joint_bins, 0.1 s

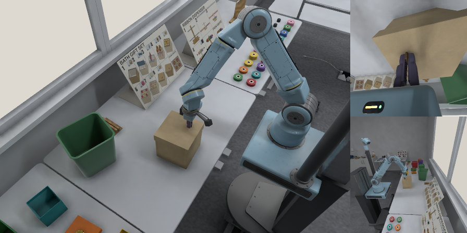R joints -1 36 41 118 -49 46 50, 433 231 185, 0 1 -100, -8 100 1, 4. Torso joints 584. Base. Camera 101 884 1093, 34 -55 -76, -85 -53 1

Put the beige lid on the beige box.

128 129 128 129 125 127 131 1 128 128 128 128
